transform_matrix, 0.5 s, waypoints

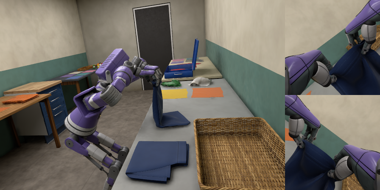R 517 -59 280, 38 11 -92, 89 24 40, 2, tips 16 39 125, 21 56 126, 4 55 125, -13 49 122. L 517 67 281, 38 -10 -92, -89 24 -40, 0, tips 15 -40 123, 19 -54 125, 5 -53 125, -13 -48 122. Base. Camera 740 -1373 608, -23 93 -28, 97 20 -12
right matrix: -0.264 0.886 0.382 0.517 0.965 0.242 0.105 -0.059 0.001 0.397 -0.918 0.280; gripper: 0.002; thumb: 0.016 0.039 0.125; index: 0.021 0.056 0.126; middle: 0.004 0.055 0.125; ring: -0.013 0.049 0.122
left matrix: -0.260 -0.886 0.384 0.517 -0.966 0.238 -0.105 0.067 0.001 -0.398 -0.918 0.281; gripper: 0.000; thumb: 0.015 -0.040 0.123; index: 0.019 -0.054 0.125; middle: 0.005 -0.053 0.125; ring: -0.013 -0.048 0.122
base: 0.000 0.000 0.000

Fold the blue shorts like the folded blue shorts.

right matrix: -0.264 0.892 0.368 0.516 0.965 0.241 0.109 -0.059 0.009 0.383 -0.924 0.278; gripper: 0.000; thumb: 0.016 0.051 0.121; index: 0.020 0.047 0.123; middle: 0.005 0.051 0.123
left matrix: -0.262 -0.890 0.373 0.516 -0.965 0.240 -0.105 0.066 0.004 -0.387 -0.922 0.278; thumb: 0.018 -0.062 0.113; index: 0.020 -0.039 0.119; middle: 0.005 -0.046 0.122
